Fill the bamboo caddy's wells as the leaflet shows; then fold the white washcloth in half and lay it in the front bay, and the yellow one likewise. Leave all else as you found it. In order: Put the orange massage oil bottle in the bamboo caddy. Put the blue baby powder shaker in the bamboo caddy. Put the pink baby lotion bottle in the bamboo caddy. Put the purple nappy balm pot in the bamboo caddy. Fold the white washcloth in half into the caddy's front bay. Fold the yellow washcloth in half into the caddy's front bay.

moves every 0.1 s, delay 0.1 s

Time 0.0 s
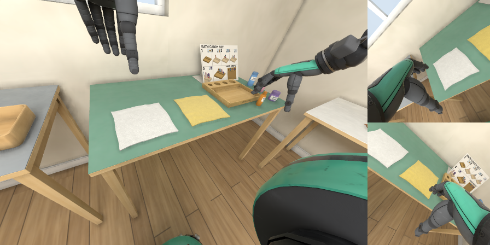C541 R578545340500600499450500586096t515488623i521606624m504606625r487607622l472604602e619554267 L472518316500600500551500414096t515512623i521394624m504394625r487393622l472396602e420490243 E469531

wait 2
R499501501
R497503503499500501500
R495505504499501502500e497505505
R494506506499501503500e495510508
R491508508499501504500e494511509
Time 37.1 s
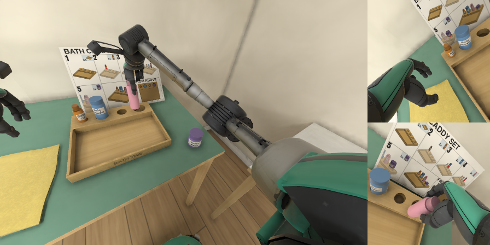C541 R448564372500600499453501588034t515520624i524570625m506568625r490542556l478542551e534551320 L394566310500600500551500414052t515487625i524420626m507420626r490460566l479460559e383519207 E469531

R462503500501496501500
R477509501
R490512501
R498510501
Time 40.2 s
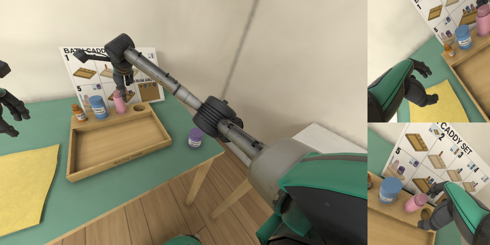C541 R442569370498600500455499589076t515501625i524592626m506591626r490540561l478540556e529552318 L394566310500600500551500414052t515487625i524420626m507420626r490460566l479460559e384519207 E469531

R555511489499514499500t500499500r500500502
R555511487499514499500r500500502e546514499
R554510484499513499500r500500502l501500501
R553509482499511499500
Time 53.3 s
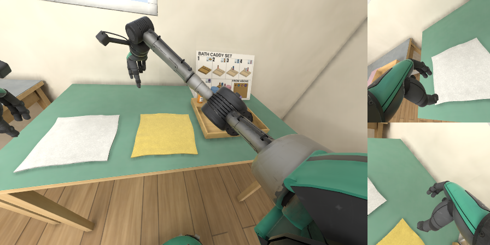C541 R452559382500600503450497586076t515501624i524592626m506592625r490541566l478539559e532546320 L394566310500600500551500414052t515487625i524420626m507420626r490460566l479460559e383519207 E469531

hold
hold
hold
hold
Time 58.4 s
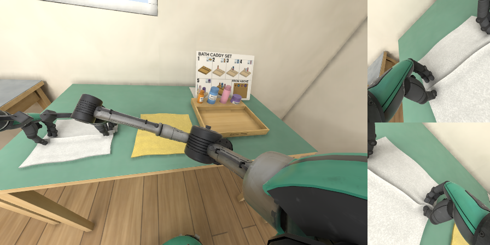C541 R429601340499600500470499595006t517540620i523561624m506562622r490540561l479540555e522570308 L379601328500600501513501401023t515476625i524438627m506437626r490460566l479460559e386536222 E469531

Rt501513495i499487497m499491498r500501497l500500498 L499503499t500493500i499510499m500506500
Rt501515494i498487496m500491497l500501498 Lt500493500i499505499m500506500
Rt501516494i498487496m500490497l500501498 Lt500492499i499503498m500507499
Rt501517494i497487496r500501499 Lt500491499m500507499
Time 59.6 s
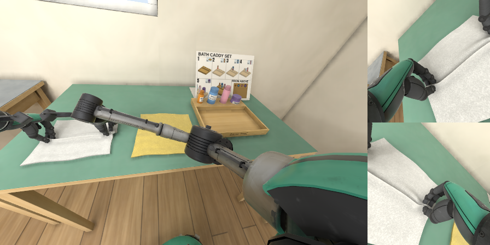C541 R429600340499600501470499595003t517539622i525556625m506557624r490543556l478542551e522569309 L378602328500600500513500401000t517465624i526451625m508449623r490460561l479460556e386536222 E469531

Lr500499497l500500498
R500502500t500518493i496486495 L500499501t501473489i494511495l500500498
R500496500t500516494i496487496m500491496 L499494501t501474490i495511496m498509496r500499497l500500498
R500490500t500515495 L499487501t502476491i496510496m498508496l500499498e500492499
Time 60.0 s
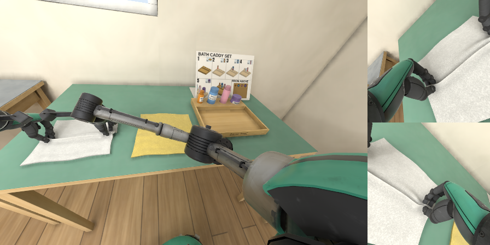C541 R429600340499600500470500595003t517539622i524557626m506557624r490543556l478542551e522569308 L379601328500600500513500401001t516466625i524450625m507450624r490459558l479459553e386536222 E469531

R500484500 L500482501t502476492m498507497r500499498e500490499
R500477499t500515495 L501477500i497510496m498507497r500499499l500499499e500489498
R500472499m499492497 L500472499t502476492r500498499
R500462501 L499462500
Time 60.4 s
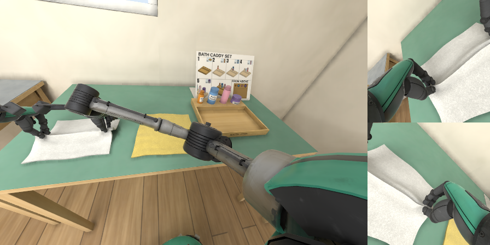C541 R429593339500600500470500595003t517538623i524556626m507556624r490543556l478542551e521567309 L379593328500600500513500401001t515467625i523451625m506450624r490458556l478458551e386533222 E469531

R500453501t500514495e492477507 L500453500
R500447500e492468510 L500449500
R499446499i498488496e495459512 L500448500t502477492
R499454500e498459511 L501456499
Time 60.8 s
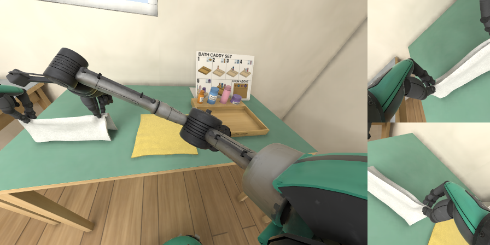C541 R429573340500600500470500595003t517538623i523556626m507555625r490543556l478542551e518557312 L378573328500600500513500401001t515467625i523451625m506450624r490457556l478458551e386527220 E469531

R500466501e500468507 L501467500m500507497
R501480500e501480504 L500482500
Re501490502 L500492500i498509496
R500499500
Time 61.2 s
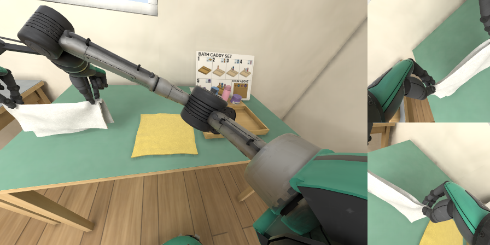C541 R429560340500600500470500595003t517537623i524556626m507555625r490543556l478542551e517543315 L379561328500600500513500401001t515467625i523451625m506450625r490457556l478458551e387521221 E469531

hold
hold
hold
hold
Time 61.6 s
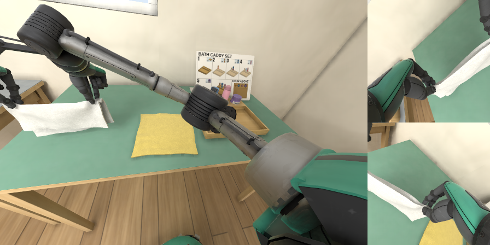C541 R429560340500600500470500595003t517537623i524556626m507555625r490543556l478542551e517543315 L379561328500600500513500401001t515467625i523452625m506450625r490457556l478458551e387521221 E469531

hold
hold
hold
hold
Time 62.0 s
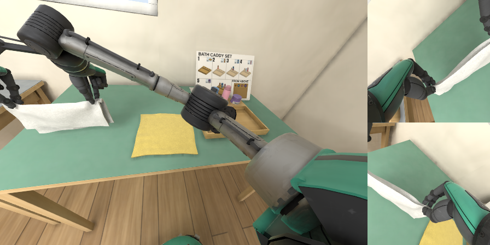C541 R429560340500600500470500595003t517537623i524556626m507555625r490543556l478542551e517543315 L379561328500600500513500401001t515467625i523452625m506450625r490457556l478458551e387521221 E469531

hold
hold
hold
hold
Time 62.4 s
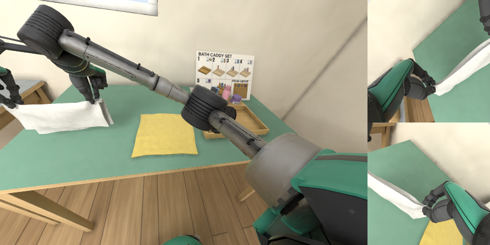C541 R429560340500600500470500595003t517537623i524556626m507555625r490543556l478542551e517543315 L379561328500600500513500401001t515467625i523452625m506450625r490457556l478458551e387521221 E469531

hold
hold
hold
hold
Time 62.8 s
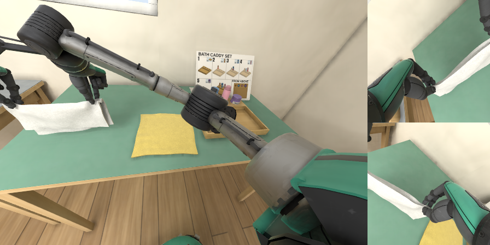C541 R429560340500600500470500595003t517537623i524556626m507555625r490543556l478542551e517543315 L379561328500600500513500401001t515467625i523452625m506450625r490457556l478458551e387521221 E469531

hold
hold
hold
hold
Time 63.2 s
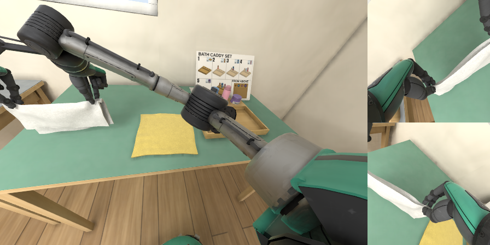C541 R429560340500600500470500595003t517537623i524556626m507555625r490543556l478542551e517543315 L379561328500600500513500401001t515467625i523452625m506450625r490457556l478458551e387521221 E469531

hold
hold
hold
hold
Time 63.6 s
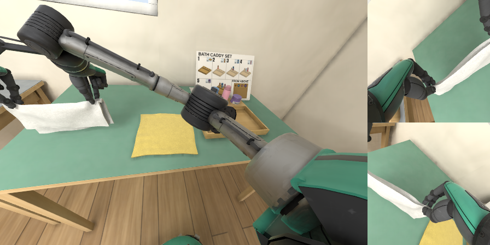C541 R429560340500600500470500595003t517537623i524556626m507555625r490543556l478542551e517543315 L379561328500600500513500401001t515467625i523452625m506450625r490457556l478458551e387521221 E469531

hold
hold
hold
hold
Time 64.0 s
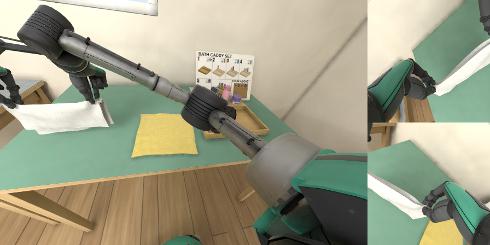C541 R429560340500600500470500595003t517537623i524556626m507555625r490543556l478542551e517543315 L379561328500600500513500401001t515467625i523452625m506450625r490457556l478458551e387521221 E469531

hold
hold
hold
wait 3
B500496497
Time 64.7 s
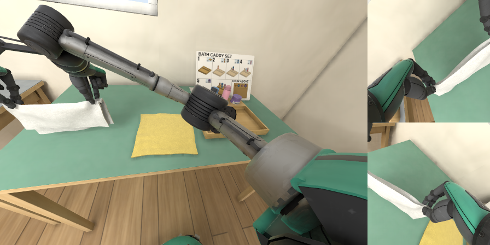C541 R429560340500600500470500595003t517537623i524556626m507555625r490543556l478542551e517543315 L379561328500600500513500401001t515467625i523452625m506450625r490457556l478458551e387521221 E469531

B499487489
B498475480
B497463470
B497452461
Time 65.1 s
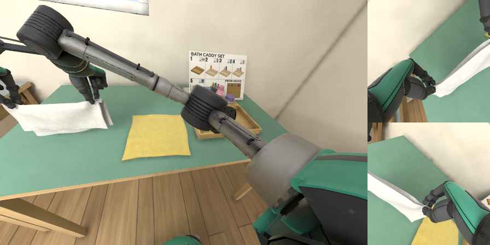C541 R429560340501600500470500595003t517537623i524556626m507555625r490543556l478542551e516543315 L379562328501600500513500401001t515467626i523452625m506450625r490457556l478458551e386521219 E469531

R504499502 B496445455
B495441451
B494439449
B494439450
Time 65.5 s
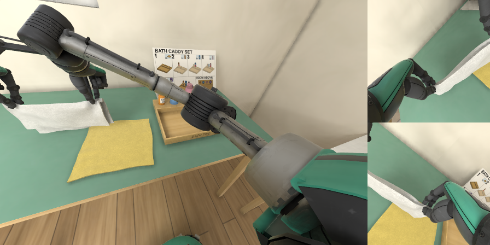C541 R429560340501600500470500595003t517537623i524555626m507555625r490543556l478542551e513543314 L379562328500600500513500401001t515467626i523452625m506450625r490457556l478458551e384521217 E469531

B495443454
B496449459
B497459466
B498470475
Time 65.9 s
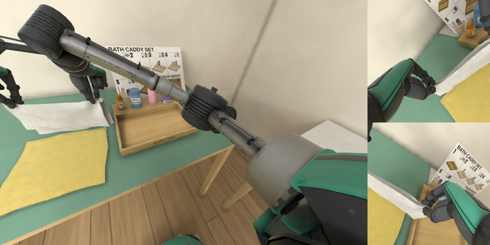C542 R429560340500600500470500595003t516537623i524555626m507555625r490543556l478542551e513543314 L379561328500600500513500401001t516467626i523452625m506450625r490457556l478458551e384521218 E469531

B499483486
hold
hold
L497501498
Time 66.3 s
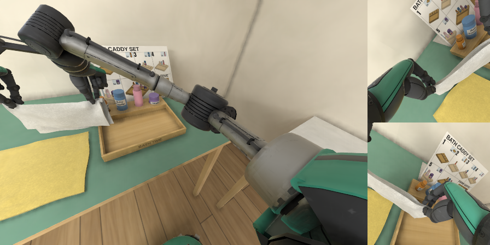C541 R429560340500600500470500595003t516537623i524555626m507555625r490543556l478542551e517543315 L379561328500600500513500401001t516467626i523452625m506450625r490457556l478458551e386521221 E469531

hold
hold
hold
hold
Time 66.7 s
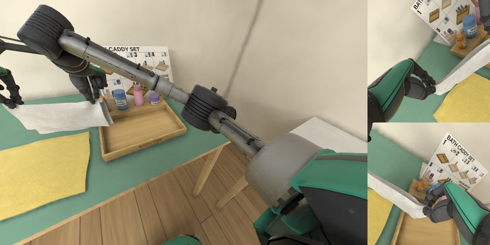C541 R429560340500600500470500595003t516537623i524555626m507555625r490543556l478542551e517543315 L379561328500600500513500401001t516467626i523452625m506450625r490457556l478458551e386521221 E469531

hold
hold
hold
hold
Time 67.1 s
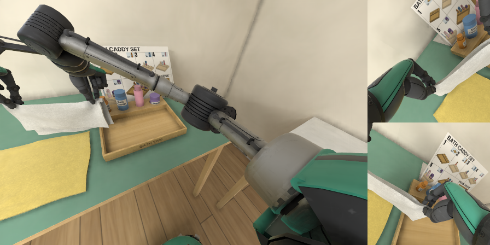C541 R429560340500600500470500595003t516537623i524555626m507555625r490543556l478542551e517543315 L379561328500600500513500401001t516467626i523452625m506450625r490457556l478458551e387521221 E469531

hold
hold
hold
hold
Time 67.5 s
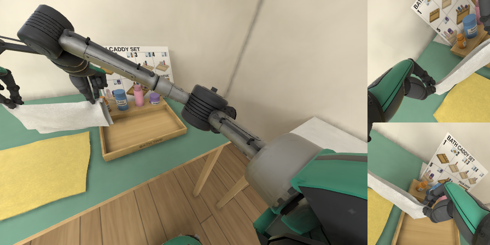C541 R429560340500600500470500595003t516537623i524555626m507555625r490543556l478542551e517543315 L379561328500600500513500401001t516467626i523452625m506450625r490457556l478458551e387521221 E469531

hold
hold
hold
hold
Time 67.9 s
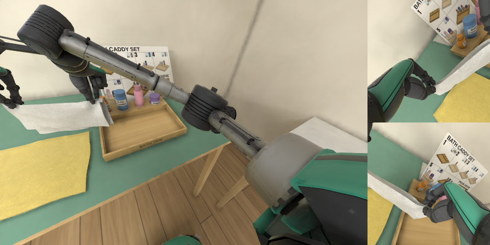C541 R429560340500600500470500595003t516537623i524555626m507555625r490543556l478542551e517543315 L379561328500600500513500401001t516467626i523452625m506450625r490457556l478458551e387521221 E469531

hold
hold
hold
R502499500 L502499500
R508499500500499500500e509497505 L508499499500499500500
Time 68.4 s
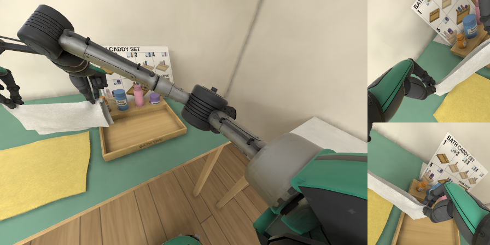C541 R429560340500600500470500595003t516537623i524555626m507555625r490543556l478542551e517543315 L379561328500600500513500401001t516467626i523452625m506450625r490457556l478458551e387521221 E469531

R516499501500498500500e519495509 L517500497500498500500
R525499502500497500500e528499511 L526500495500497500500
R534500502500496500500 L535499495500496500500
R542500503500495500500 L544500494500495500500
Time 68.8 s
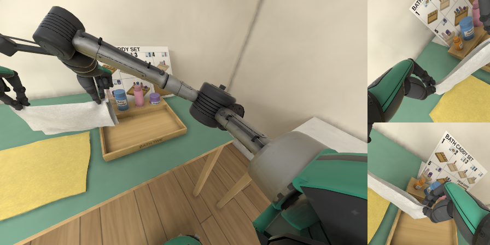C541 R435560340500600500467500594003t516537623i524555626m507555625r490543556l478542551e525542319 L385562327500600500516500401001t516467626i523452625m506450625r490457556l478458551e387520219 E469531

R548499504500494500500 L551500493500494500500
R551499504499493500500 L554499492500494500500
R552499503500493499500 L556500492499494500500e506488509
R552499503500494499500e553503499 L556500492499494500500e509486513
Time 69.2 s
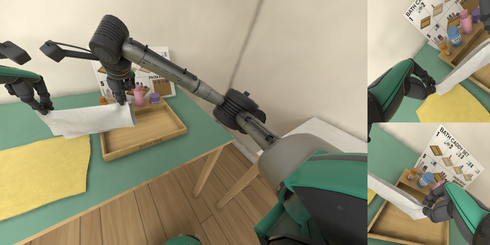C541 R454560342500600500459499591003t516537623i524555626m507555625r490543556l478542551e544546322 L406562325500600501524501403001t516467626i523452625m506450625r490457556l478458551e387518219 E469531

R552500504500494499500e555500495 L555500492499493500500e511487517
R551499504499493500500 L555499492500493500500e513488520
R551500503499493499500 L555501492500494500500e516490524
R549499503500494499500 L554500493500494499500e519488525
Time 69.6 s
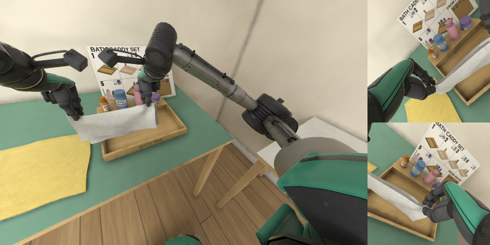C541 R476561343500600501451499587003t517537623i524555626m507555625r490543556l478542551e568547320 L429562321500600500533500406001t515467626i523452625m506450625r490457556l478458551e391512226 E469531

R545502504500494499500 L550503494499494499500
R532511507500495500500 L535512500500496500500
R518521510 L520522505500498500500
R503527514 L504527511
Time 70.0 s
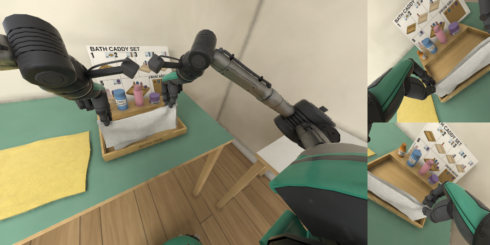C541 R494562345500600501443499582003t517537623i524555626m507555625r490543556l478542551e587545312 L449563320500600501541501409001t515467626i523452625m506450625r490457556l478458551e399509236 E469531

R494526516 L493526515
R489522519 L488522518e502510507
R488517521500500500500 L487517521e504508508
R488516521 L487515522
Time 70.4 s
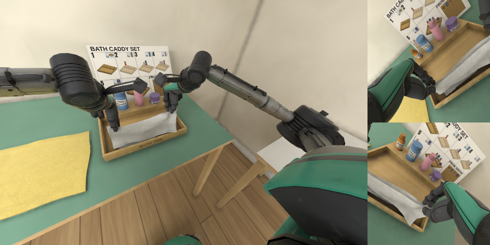C541 R493573352500600500443500582003t517537623i524555626m507555625r490543556l478542551e588549311 L449574326500600500542500409001t515467626i523452625m506450625r490457556l478458551e401514241 E469531

R488517521 L487516521
R488517521 L487518521
R489518520 L488519520
R490519519 L488519519
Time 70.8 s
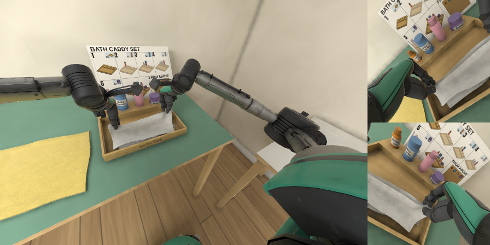C541 R488580361500600500443500582003t517537623i524555626m507555625r490543556l478542551e581553314 L444582335500600500541500409001t515467626i523452625m506450625r490457556l478458551e403518245 E469531

R490519517 L489518518
R491518515 L490517516e506509508
R492516514 L491516514e506508507
R493516514 L492516514e506508506
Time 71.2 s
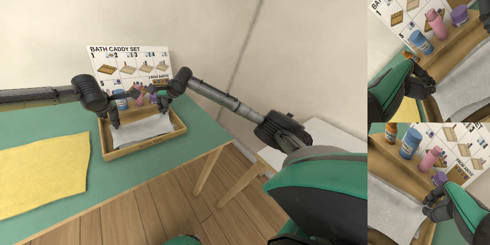C541 R483588368500600500443500582003t517537623i524555626m507555625r490543556l478542551e575556315 L439590342500600499541499409001t515467626i523452625m506450625r490457556l478458551e405523249 E469531

R493516513 L492516513
R494515511 L493515511
R495511509 L494511509
R497506506 L496506506
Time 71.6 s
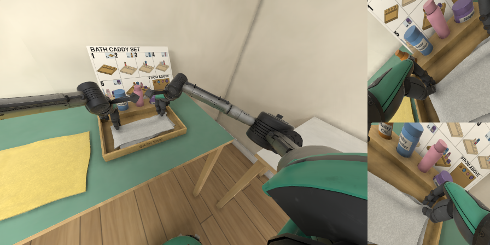C541 R480596374500600500443500582003t517537623i524555626m507555625r490543556l478542551e571559316 L436597348500600500541500409001t515467626i523452625m506450625r490457556l478458551e408528252 E469531

hold
hold
hold
E502500
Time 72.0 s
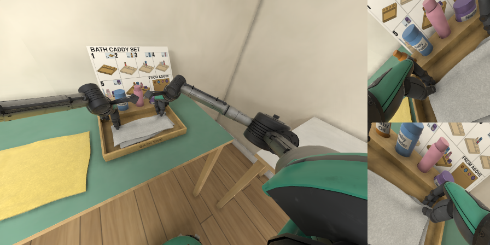C541 R479597376500600500443500582003t517537623i524555626m507555625r490543556l478542551e569559317 L435598350500600500541500409001t515467625i523452625m506450625r490457556l478458551e409529253 E469531

E518497
E548492
E581487
E604483
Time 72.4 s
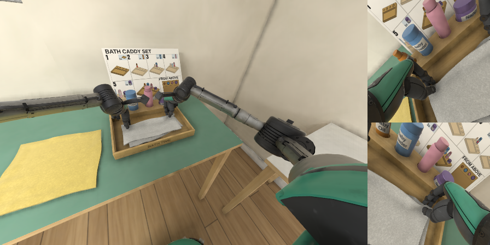C541 R495597377500600500452500588003t517537623i524555626m507555625r490543556l478542551e579560308 L448598356500600500532500405001t515467625i523452625m506450625r490457556l478458551e412529262 E475530

E610482
E596484
E565489
hold
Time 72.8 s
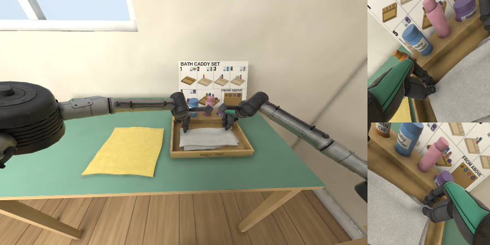C538 R558598364500600500493500600003t517537623i524555626m507555625r490543556l478542551e605561267 L507599365500600500489500401001t515467625i523452625m506450625r490457556l478458551e435530294 E501526

hold
hold
hold
hold
L500501500
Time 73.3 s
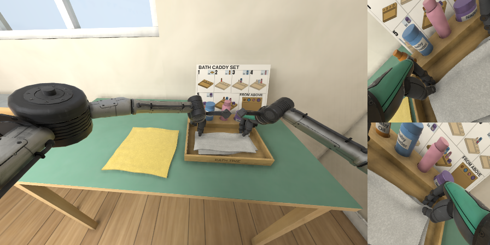C537 R568598359500600500500500600003t517537623i524555626m507555625r490543556l478542551e608561259 L517600363500600500482500402001t515467625i523452625m506450625r490457556l478458551e440530299 E505525

hold
R500500501t499508497i499495498m499498498r500500501l501499501 L500501501t501484495i499502499m500501498r499501502l501501501
R500500502t498492500i500511500m500512500r500497503l501497503 L500501502t500502499i501485502m500484501r500502504l501502503
R501500504t498477501i501527500m500521500r500498506l501498507 L500500503t500518499i502472501m500472500r500502508l501503506
R501500505t498474501i500522499m500520500r500499508l500499504 L500499505t500523499i500470499r500501505l500501505
R499497505i499516498m500516500l500499503 L501497505t499524499i499480499m500482500l500501503
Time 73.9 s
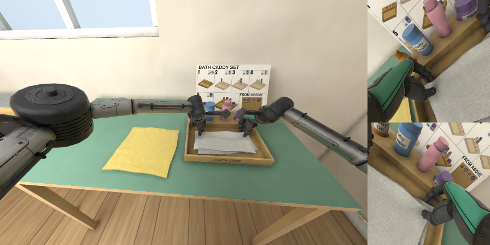C537 R569599360500600500501500600032t515524624i525573627m506570625r490540561l479540556e608561259 L517600364500600500482500402028t515475625i525433627m507430626r490459562l479461556e440531299 E505525

R499495504t500492500i499505499r500500504l500500502 L501495504t500516498i499490499m500492500r500500502l500500502
R500487503t500498500 L501487502t500507499
R499479501l500500502 L499479501t500498501i500499500r500500502l500500502
R486478497 L486479498t500495501r500500502
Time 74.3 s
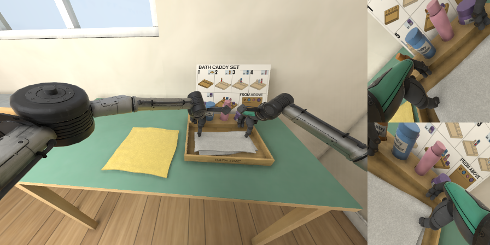C537 R569595362500600500500500600055t515511624i524582625m506582625r490540566l478539558e607560261 L517596366500600500482500402061t515494623i524418625m507418625r490459564l479461558e441530299 E505525

R469484493 L470485494t500495501e468488495
R456492491 L457492492r500501501e459488492
R450498490499501500500 L452497491
R449502489 L450500491
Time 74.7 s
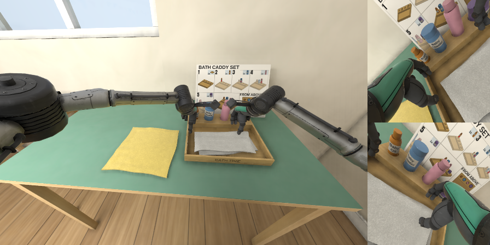C537 R555589359500600500501500600055t515511624i524582625m506582625r490540566l478539559e604559264 L504591364500600501482501402055t515489625i524418626m507418625r490460566l478461559e430525297 E505525

R449503489500501500500 L450501491499501500500
R449503489 L450502491e457498480
R449503489 L449502490500501500500
R449502489 L449502490
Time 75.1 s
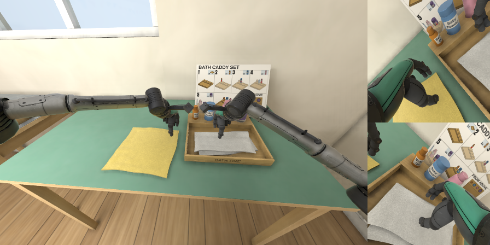C537 R533591354500600500502500600055t515511624i524582625m506582625r490540566l478539559e595562271 L482591360500600500481500402055t515488625i524418626m507418625r490460566l478461559e410525290 E505525

R449502489500501500500e471502517 L449502491
R449502489e469500516 L450502491499501501500
R449503489e466501515 L450502490
R449503489500501500500 L450501490
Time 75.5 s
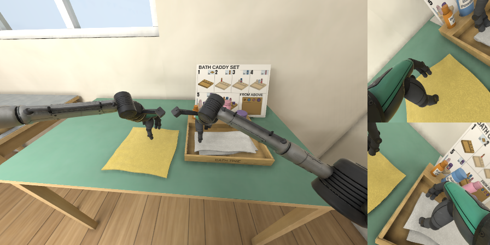C537 R512592349501600500503500600055t515511624i524582625m506582625r490540566l478539559e583564277 L461592355500600500480500402055t515488625i524418626m507418625r490460566l478461559e394527278 E505525

R449503489 L450502491500501500500
R451502489 L452501492
R454502490 L456501492
R464501492500501500500 L465501493
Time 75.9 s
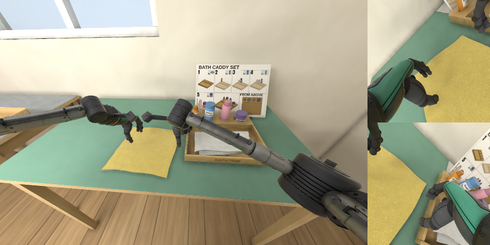C537 R490593345501600500504500600055t515511624i524582625m506582625r490540566l478539559e567565282 L440593351500600501479501402055t515488625i524418626m507418625r490460566l478461559e382530265 E505525

R475500494e480496503 L474501495
R487501497 L486500497
hold
L500500500
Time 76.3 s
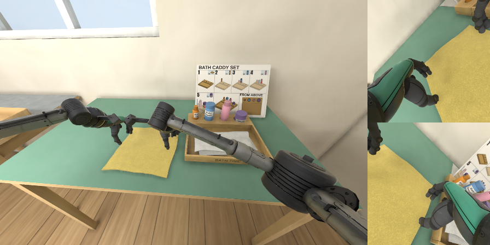C537 R481593343501600500505500600055t515511624i524582625m506582625r490540566l478539559e557564284 L431593350500600501479501402055t515488625i524418626m507418625r490460566l478461559e378532257 E505525

hold
hold
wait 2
R501500499 L501499500
hold
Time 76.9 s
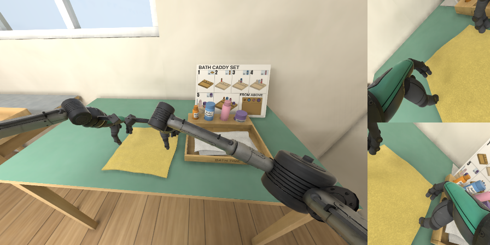C537 R481593343501600500505500600055t515511624i524582625m506582625r490540566l478539559e557564284 L430594350500600500479500402055t515488625i524418626m507418625r490460566l478461559e378532257 E505525

hold
hold
R499505497499500501500 L498506497500501500500
R498511495499499501500 L497512495
R498513495 L497515494499500500500
